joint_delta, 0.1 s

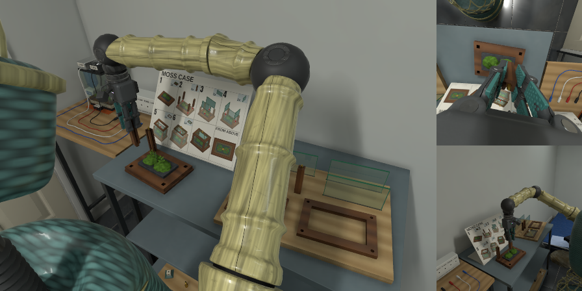R joints 121 3 85 90 -59 -87 -71, 599 259 211, -1 0 -100, 42 91 -1, 19. Torso joints 457. Camera -18 -289 660, 75 30 -59, 34 -94 -5

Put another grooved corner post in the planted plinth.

R477459500480475514453481 T501
